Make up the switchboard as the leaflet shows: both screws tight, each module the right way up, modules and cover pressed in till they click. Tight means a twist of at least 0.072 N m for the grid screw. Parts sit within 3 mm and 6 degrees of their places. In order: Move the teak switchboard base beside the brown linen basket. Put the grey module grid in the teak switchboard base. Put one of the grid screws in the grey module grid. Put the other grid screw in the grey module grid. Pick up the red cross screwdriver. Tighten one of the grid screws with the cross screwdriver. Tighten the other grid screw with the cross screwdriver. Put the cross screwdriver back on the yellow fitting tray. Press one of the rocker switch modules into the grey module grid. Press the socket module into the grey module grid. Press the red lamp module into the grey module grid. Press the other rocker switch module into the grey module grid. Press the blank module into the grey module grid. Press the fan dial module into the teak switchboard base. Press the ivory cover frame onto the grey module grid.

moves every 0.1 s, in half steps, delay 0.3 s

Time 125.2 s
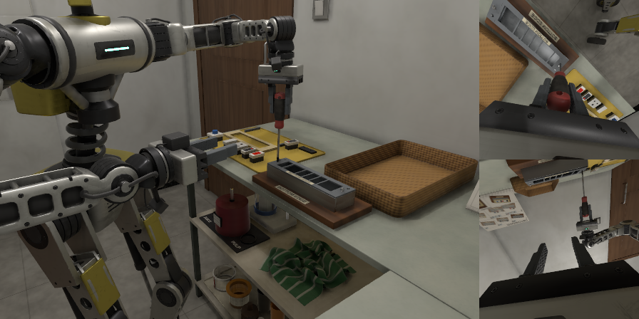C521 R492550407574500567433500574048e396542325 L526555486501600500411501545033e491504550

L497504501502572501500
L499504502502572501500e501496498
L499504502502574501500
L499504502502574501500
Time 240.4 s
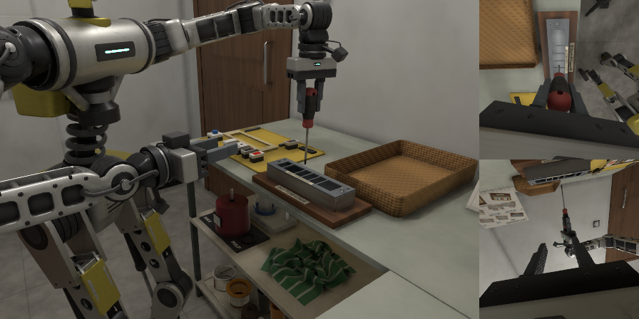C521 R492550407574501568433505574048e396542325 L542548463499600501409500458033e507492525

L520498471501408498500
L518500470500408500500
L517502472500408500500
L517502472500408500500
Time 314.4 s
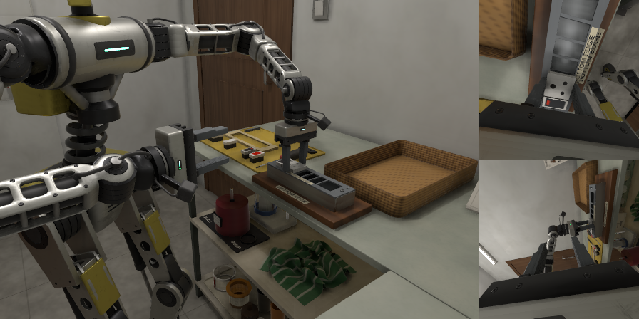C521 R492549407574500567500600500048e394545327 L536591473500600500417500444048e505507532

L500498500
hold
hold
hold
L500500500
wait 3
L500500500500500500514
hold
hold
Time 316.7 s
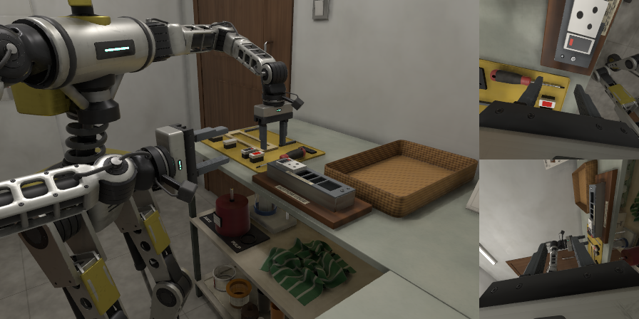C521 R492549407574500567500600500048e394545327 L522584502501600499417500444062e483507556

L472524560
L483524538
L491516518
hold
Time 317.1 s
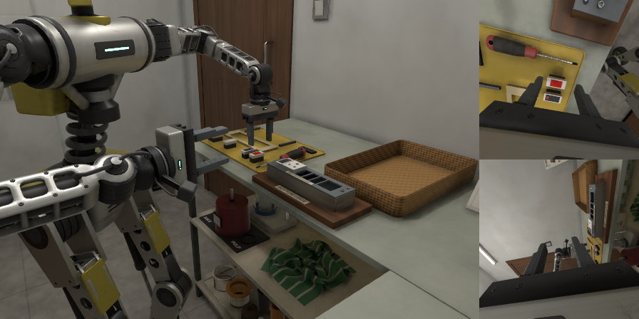C521 R492549407574500567500600500048e394545327 L513588520500600500417500444062e464509565

L500502500
hold
hold
L500508500
L501518498
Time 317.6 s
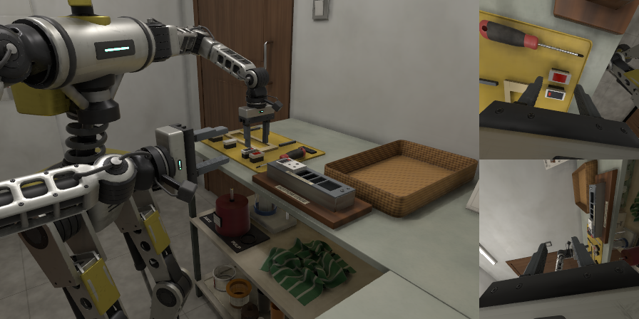C521 R492549407574500567500600500048e394545327 L511591523500600500417500444062e460510566

L501530498499500502500
L501536498
L499534497
L498526499
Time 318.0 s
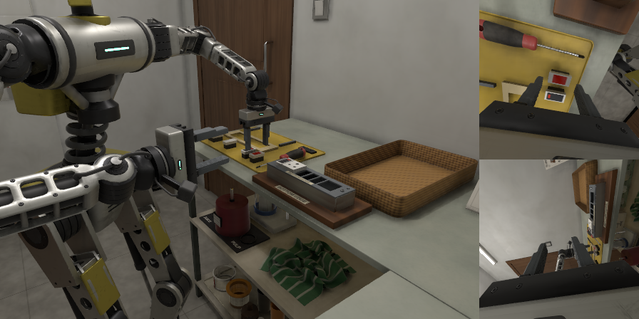C521 R492549407574500567500600500048e394545327 L512594523500600500417500444062e461509566

L500516500
hold
hold
L500500500500500500460
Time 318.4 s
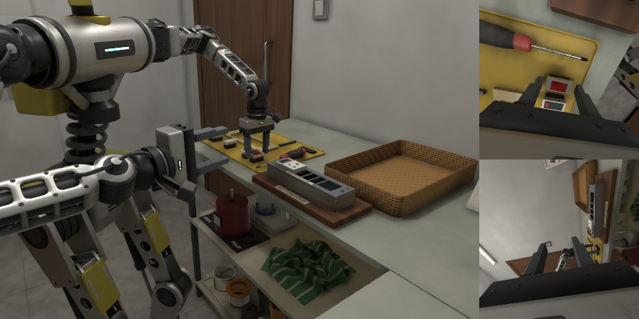C521 R492549407574500567500600500048e394545327 L511600523499600500417499444062e465509565

L500500500500500500460
L500500500500500500460
L500500500500500500490
L500500500500500500490
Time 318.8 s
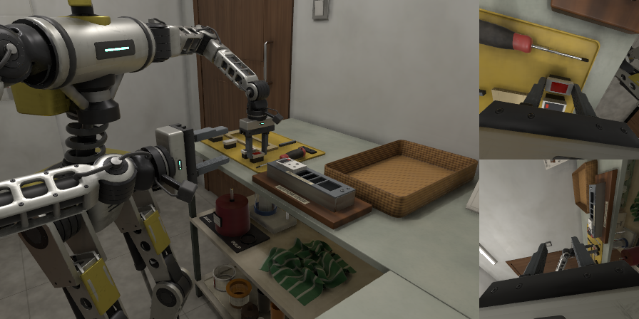C521 R492549407574500567500600500048e394545327 L511601523499600500417499444048e466509565

L500500500500500500490
hold
L500486500
L500466500
L503448493
L509436482
L520436459
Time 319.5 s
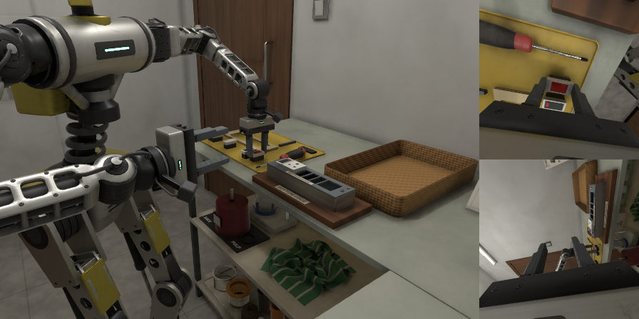C521 R492549407574500567500600500048e394545327 L512599523499600500417499444048e465509565

L536446430
L545462410500500500500
L550474404
L551480402e597486443
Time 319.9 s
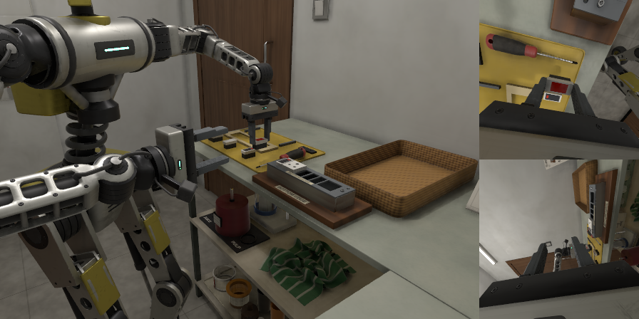C521 R492549407574500567500600500048e394545327 L515586516500600500417500444048e464509565

L550486399e591484430
L552492400e589488421
L552498400e580490415
L548502403499500497500
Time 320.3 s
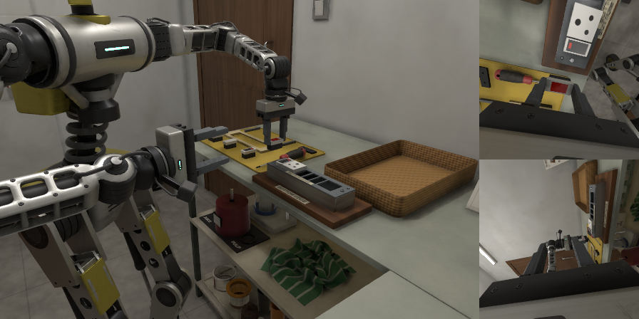C521 R492549407574500567500600500048e394545327 L526580495499600500417499444048e484507555

L546506409
L536512428
L524516454
L511512476
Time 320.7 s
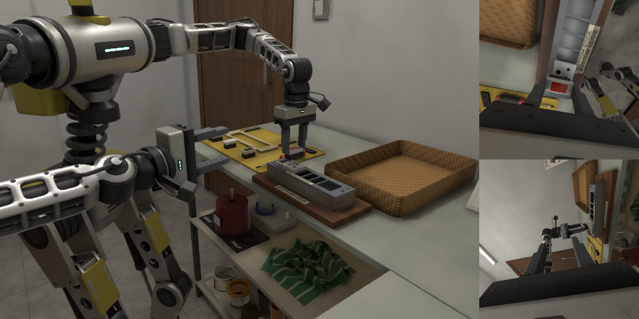C521 R492549407574500567500600500048e394545327 L535580477500600500417500444048e502505537

L505504491
hold
L500500500
hold
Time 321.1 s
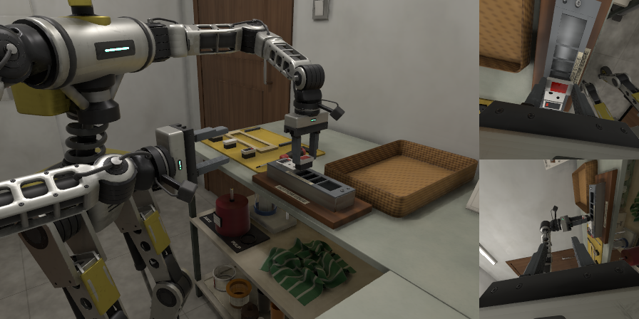C521 R492549407574500567500600500048e394545327 L541582465500600500417500444048e508506526

L500504500
L500508500
L500510500
L500510500
L500510500
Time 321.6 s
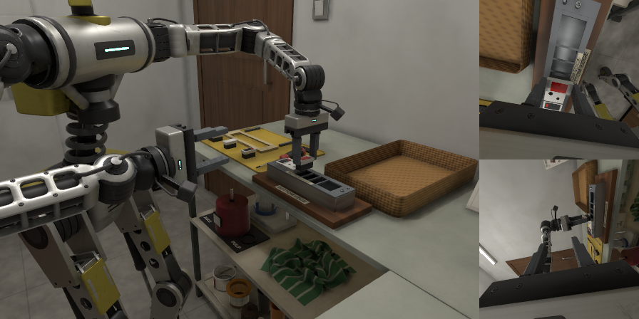C521 R492549407574500567500600500048e394545327 L541583465500600500417500444048e509506526

L500510500
L500510500
L500512500
L500512500
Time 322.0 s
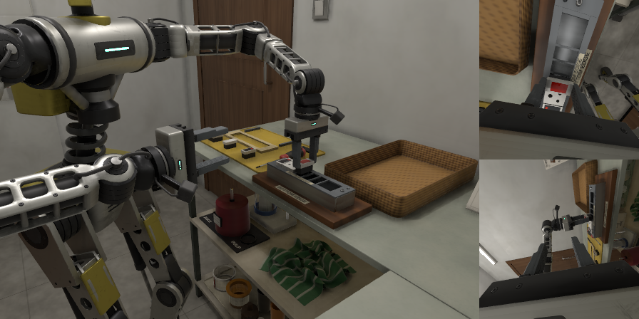C521 R492549407574500567500600500048e394545327 L541585465500600500417500444048e509507526

L500512500
L500510500
L500512500
L500516500
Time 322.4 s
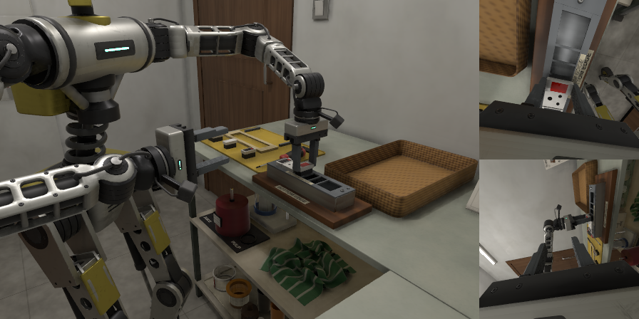C521 R492549407574500567500600500048e394545327 L541588465500600500417500444048e509508525

L500516500
L500514500
L500518500
L500522500
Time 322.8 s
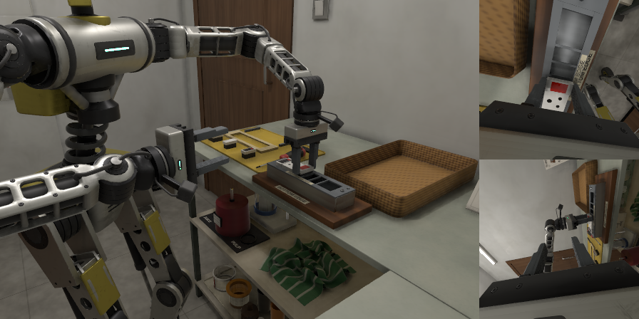C521 R492549407574500567500600500048e394545327 L541589465500600500417500444048e509509525

L500524500
L500522500
L500528500
L502502501500500500500
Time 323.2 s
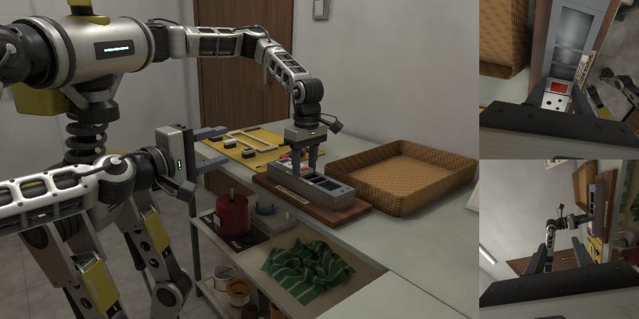C521 R492549407574500567500600500048e394545327 L541591465500600500417500444048e509510524

hold
hold
hold
hold
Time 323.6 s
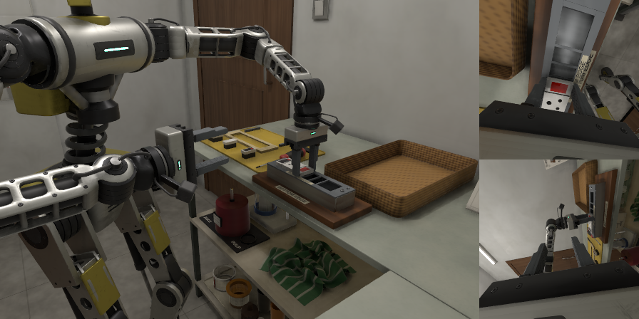C521 R492550407574500567500600500048e394545327 L541591465500600500417500444048e509510524

hold
L500498500
L500496500
L500494500
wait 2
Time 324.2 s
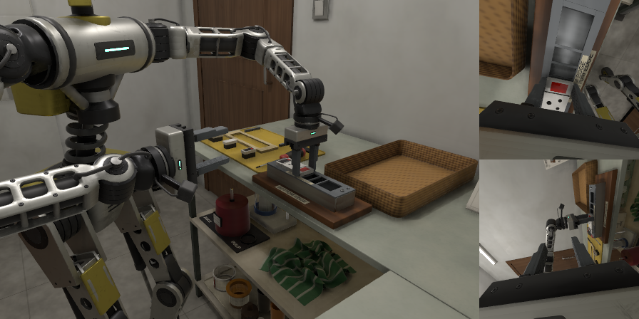C521 R492549407574500567500600500048e394545327 L541591465500600500417500444048e509510524

L500500500
hold
hold
hold
L500500500500500500514
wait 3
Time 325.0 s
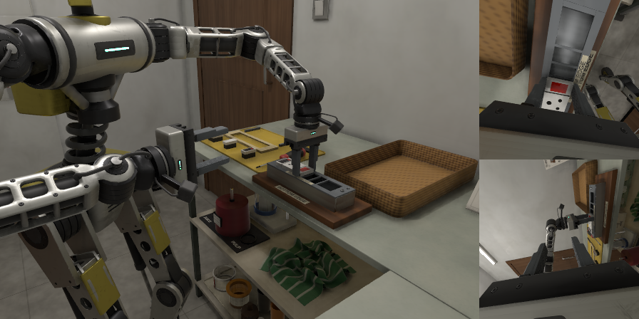C521 R492549407574500567500600500048e394545327 L541591465500600500417500444048e509510525

L497492501
L495476507
L489466522
L477472549
L463482574
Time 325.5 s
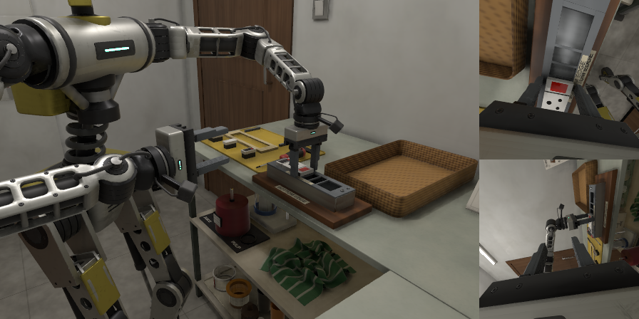C521 R492549407574500567500600500048e394545327 L541590465500600500417500444062e509510525

L456490586
L453492589
L452496591
L452500591502500501500
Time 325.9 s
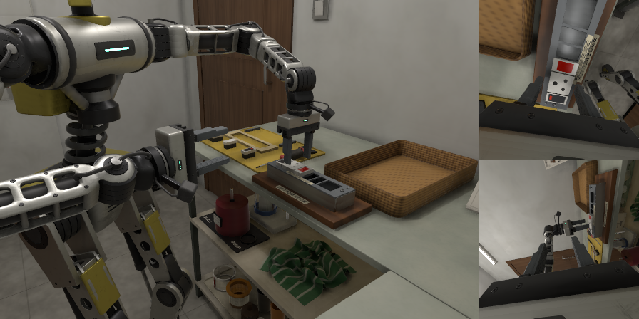C521 R492549407574500567500600500048e394545327 L536584475500600499417500444062e503507535

L454502591
L452504591
L452506591
L453508589
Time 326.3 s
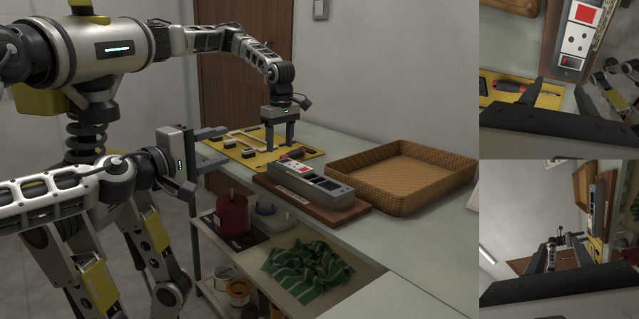C521 R492549407574500567500600500048e394545327 L526583494501600500417500444062e488508552

L455510590
L456514586e404508527
L458520580
L467522564
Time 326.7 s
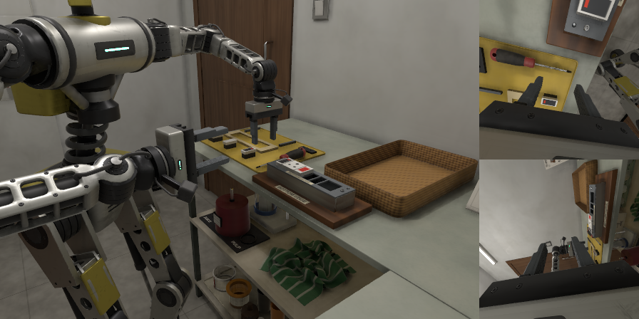C521 R492549407574500567500600500048e394545327 L515584514500600500417500444062e468509564

L479524543
L489520524
L496510509
hold
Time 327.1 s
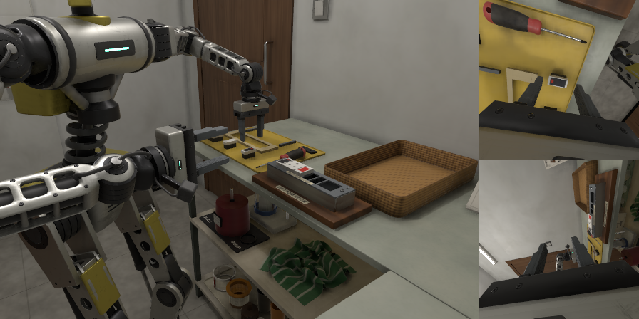C521 R492549407574500567500600500048e394545327 L506588531500600500417500444062e450510568

L500500500
hold
L500504500
L499516497
L498528495
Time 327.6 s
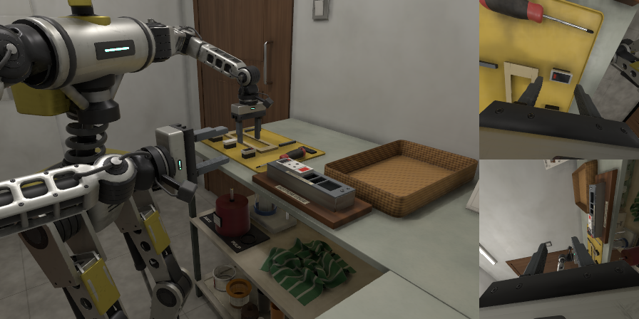C521 R492549407574500567500600500048e394545327 L505591534500600500417500444062e448509569

L498536495
L497536497
L499530497
L500520500
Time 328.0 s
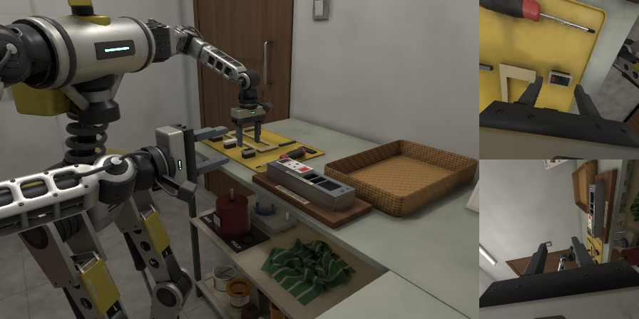C521 R492549407574500567500600500048e394545327 L505595533500600500417500444062e449509568

hold
hold
hold
hold
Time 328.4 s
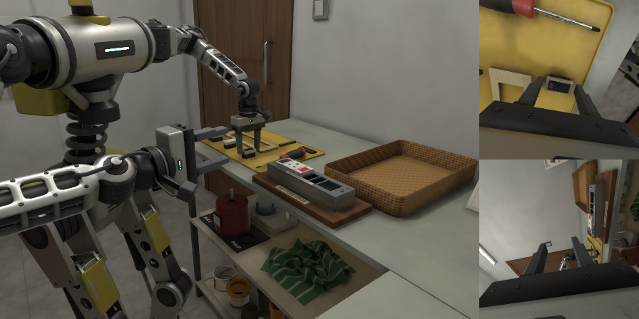C521 R492549407574500567500600500048e394545327 L504601533500600500417500444062e453509568

L500500500500500500460
L500500500500500500460
L500500500500500500460
L500500500500500500490
L500500500500500500490
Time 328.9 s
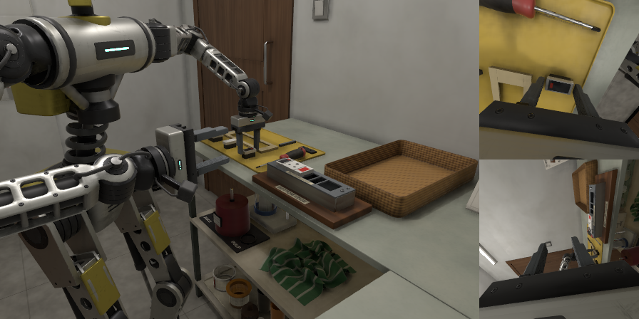C521 R492549407574500567500600500048e394545327 L505601533500600500417500444048e453509568

L500500500500500500490
hold
L501486498
L502468494e482508502
L510448480
L522436461
L531440441
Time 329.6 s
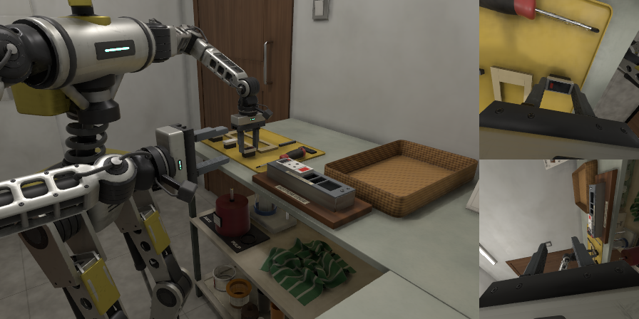C521 R492549407574500567500600500048e394545327 L505600533500600500417500444048e453509568

L539452427
L545464417
L547472413
L547478411
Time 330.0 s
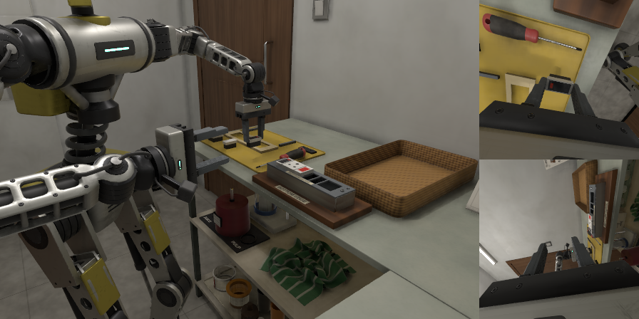C521 R492549407574500567500600500048e394545327 L510586523500600500417500444048e455510568

L549482412
L549486412
L547490411e583486436
L548494409e579484430
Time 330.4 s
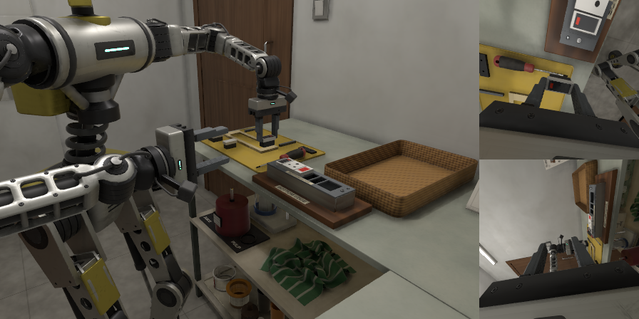C521 R492549407574500567500600500048e394545327 L520580504500600500417500444048e475508561

L548496409
L550500410
L549504412
L545508417
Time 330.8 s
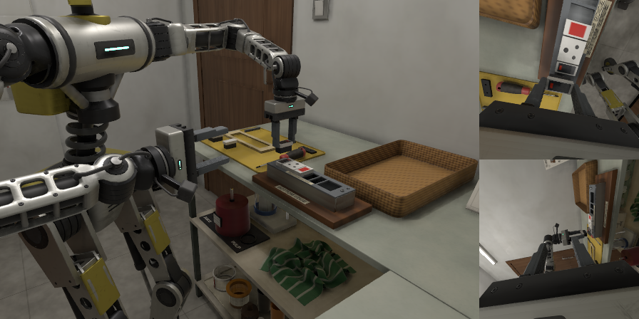C521 R492550407574500567500600500048e394545327 L531578485500600500417500444048e494505547

L540514423498502499500
L531516443
L519516467
L508512484
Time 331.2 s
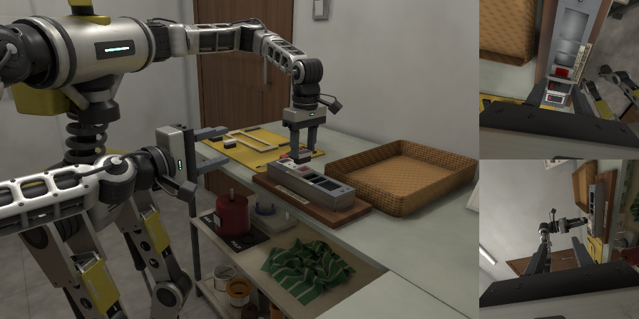C521 R492549407574500567500600500048e394545327 L541580466499600500417500444048e507506529

hold
hold
hold
hold
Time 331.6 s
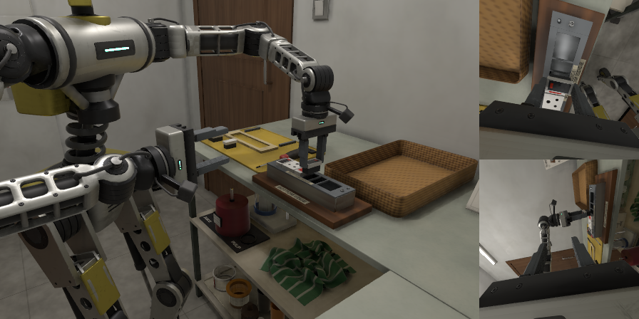C521 R492549407574500567500600500048e394545327 L545583459500600500417500444048e511508520

hold
L501504503500498500500
L501508503
L500510504
L501510503
L499510502
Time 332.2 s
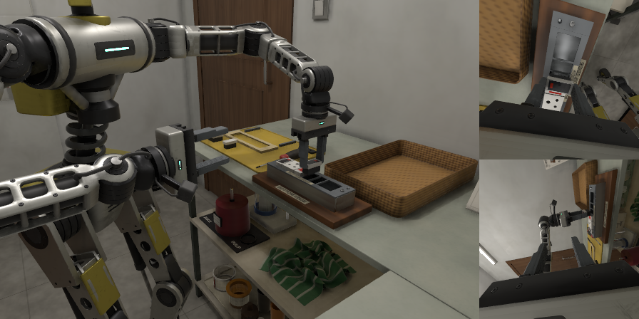C521 R492549407574500567500600500048e394545327 L545583459500600500417500444048e511508520

L500510500
L500512500
L501512498
L500510500
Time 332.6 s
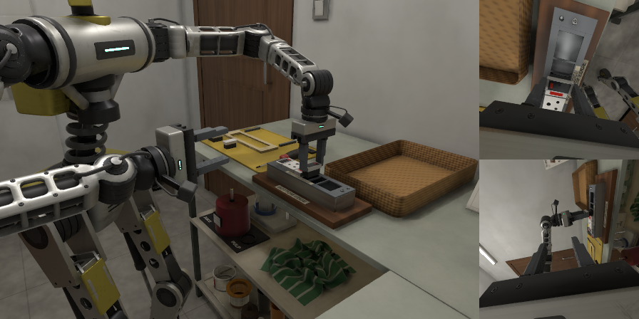C521 R492549407574500567500600500048e394545327 L545585460500600500417500444048e511509520

L500512500
L499512502
L499514502
L499518502
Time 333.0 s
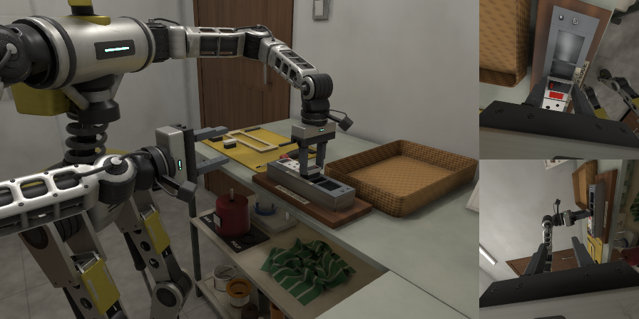C521 R492549407574500567500600500048e394545327 L545587460500600499417500444048e511510520

L499516502
L499516502e502500494
L499520502502500501500
L499524502
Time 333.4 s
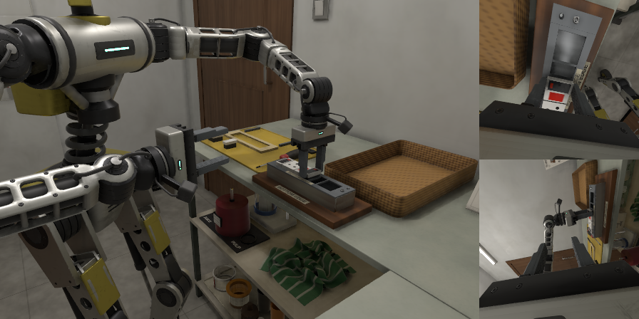C521 R492549407574500567500600500048e394545327 L545589460500600499417500444048e511511519

L499526502
L502502501500500500500
hold
hold
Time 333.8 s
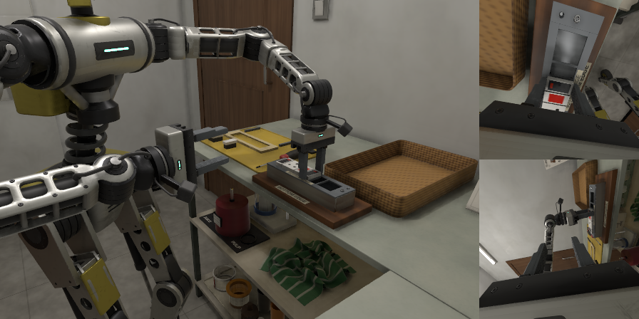C521 R492549407574500567500600500048e394545327 L545591460500600500418500443048e511511519

hold
L500502500
hold
hold
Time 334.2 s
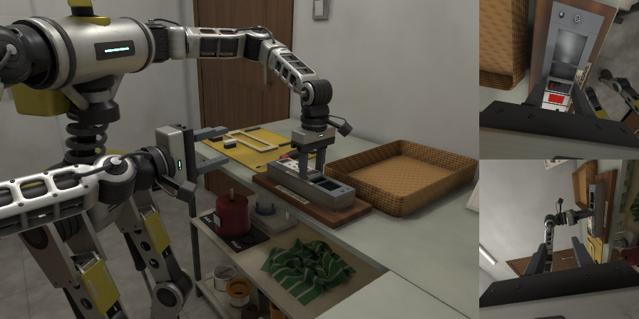C521 R492549407574500567500600500048e394545326 L545591460500600500417500443048e511511519

L499498502
L499494502
hold
hold
L500500500
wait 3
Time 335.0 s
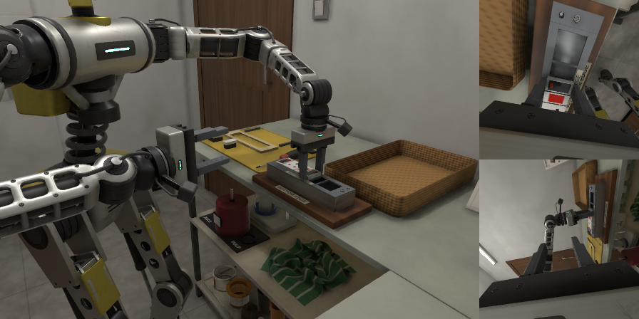C521 R492549407574500567500600500048e394545326 L545591460500600500417500444048e511511519

L499500502500500500514
hold
hold
hold
L500494500
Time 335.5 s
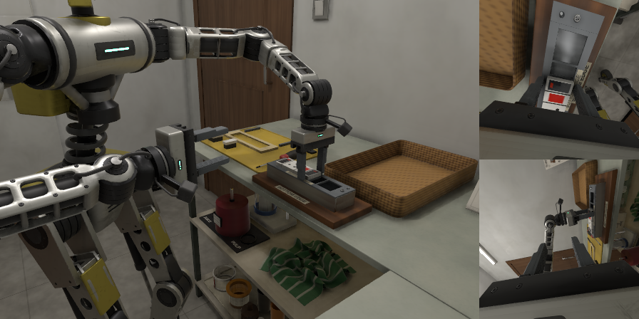C521 R492549407574500567500600500048e394545326 L545591460500600500417500444059e511511519

L496478505
L488466519
L473472547
L459482572
L452490586501498503500
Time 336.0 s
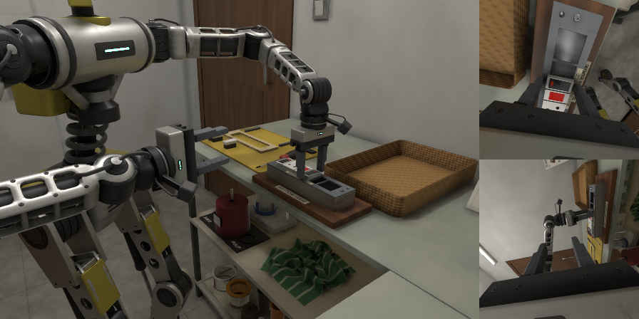C521 R492549407574500567500600500048e394545326 L545590460500600500417500444062e511510520

L448492589
L448496589
L446498589
L447498591
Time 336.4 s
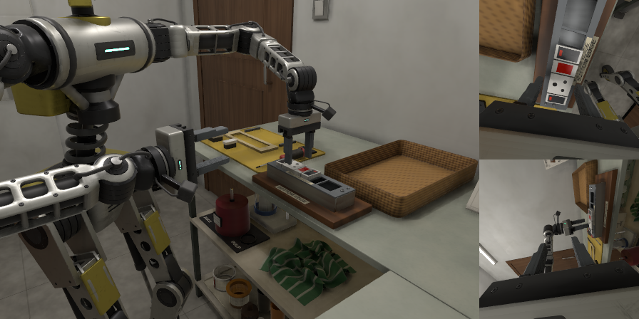C521 R492549407574500567500600500048e394545326 L537584474500600500418500443062e504507535

L447500591
L448500589
L448502589
L448502589
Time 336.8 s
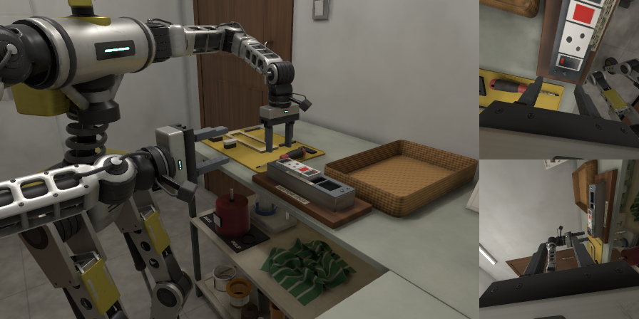C521 R492549407574500567500600500048e394545326 L525583494500600500418500443062e488508552

L448502589e391510537
L448504589
L448506589
L448506589
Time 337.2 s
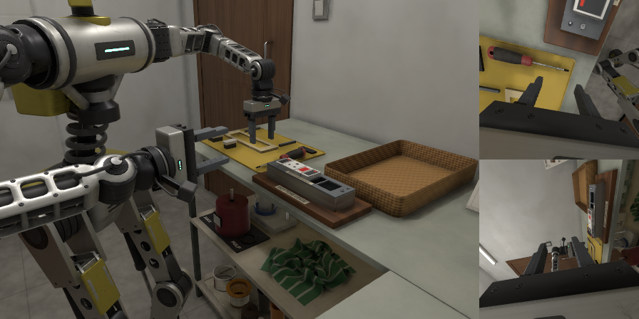C521 R492549407574500567500600500048e394545326 L514583513500600500418500443062e467509564

L448506589e400500502
L448510589e405504495
L449514587
L452518580
